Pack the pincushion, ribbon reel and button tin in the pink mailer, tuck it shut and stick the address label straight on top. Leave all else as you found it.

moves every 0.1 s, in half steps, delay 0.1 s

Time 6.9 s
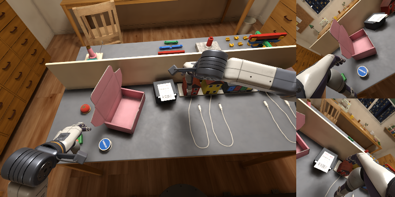C556 R535617343500600500498500600096t515488623i521606624m504606625r487607622l472604602e614583293 L429631286500600500501500400096t515512623i521394624m504394625r487393622l472396602e405641208

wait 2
Li501500500r500511501l500502501
Li502500500m501500500r500542494l502524507
Li502500500m502500500r502563467l506554496
Lr503550448l507561468
Lr502523457l505538455
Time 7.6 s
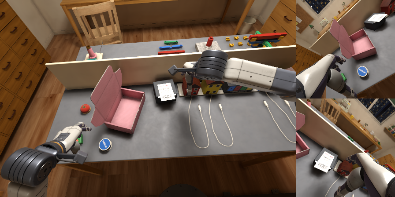C556 R535617343500600500498500600096t515488623i521606624m504606625r487607622l472604602e614583293 L429631286500600500501500400096t515512623i523395624m505394625r488450602l476438605e405641208

Ll501511465
Ll500500486
Lr500500498l501500497
Lr500500498l501500498
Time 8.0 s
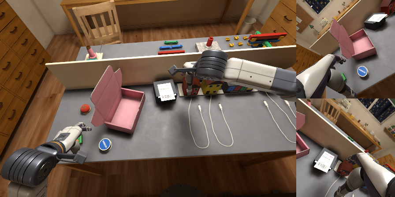C556 R535617343500600500498500600096t515488623i521606624m504606625r487607622l472604602e614583293 L429631286500600500501500400096t515512623i523394624m506394625r490461570l479462563e405641208

Ri501500500r500489501l500498501 Lr500500498
Ri502500500m501500500r500458494l502476507 Lr500500498
Ri502500500m502500500r502437467l506446496 Ll500500499
Rm502500500r503450448l507439468
Rl505462455 Lr500499499l500499499
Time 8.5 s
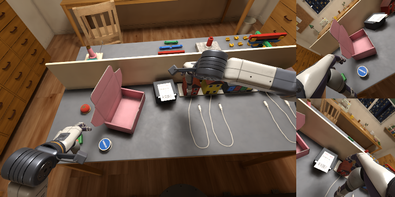C556 R535618343500600500498500600096t515488623i523605624m505606625r488562613l474576609e614583293 L429631286500600500501500400096t515512623i523394624m506394625r490461568l479462561e405641208

Rl501489465
Rl500500486 Lr500499499
Rr500500495l501500495
Rl501501496 L491494502502498498500
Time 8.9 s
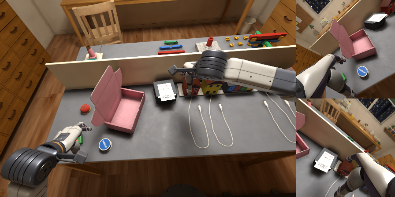C556 R535617343500600500498500600096t515488623i523606624m506606625r490540571l478538563e614583293 L429631286500600500501500400096t515512623i523394624m506394625r490460567l479461560e405641208

Rr500501497l500501497 L478486507504496499500
L465476519506496499500
L458466534508498500500
L454458549504500499500
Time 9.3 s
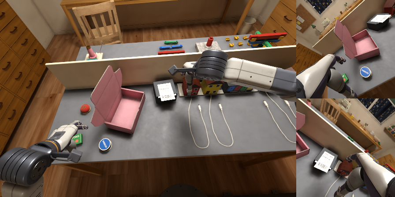C556 R535617343500600500498500600096t515488623i523606624m506606625r490540566l479539560e614583293 L425629288501600503503503400096t515512623i523394624m506394625r490460566l479461560e404640209

L455456562500502500500
L459456565496502501500
L464458560495502503500
L473466549495502503500
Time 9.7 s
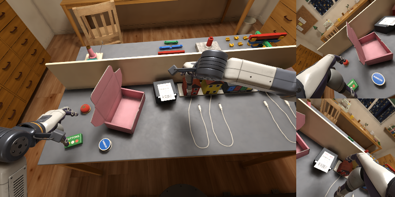C556 R535618343500600500498500600096t515488623i523606624m506606625r490540566l479539560e614583293 L416620300501600503503503400096t515512623i523394624m506394625r490460566l479461560e402626214

L479474538
L487484524498500500500
L494494509500500500500
hold
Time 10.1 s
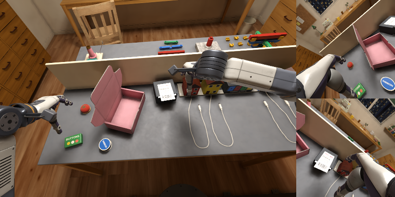C556 R535618343500600500498500600096t515488623i523606624m506606625r490540566l479539560e614583293 L411614308500600500502500400096t515512623i523394624m506394625r490460566l479461560e401613218

hold
hold
L500500500
L498500500
hold
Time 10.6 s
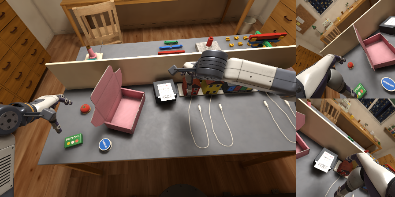C556 R535617343500600500498500600096t515488623i523606624m506606625r490540566l479539560e614583293 L411614308500600500502500400096t515512623i523394624m506394625r490460566l479461560e401613218

L497500497
L495500497500498498500
L493500496
L491500496500498498500
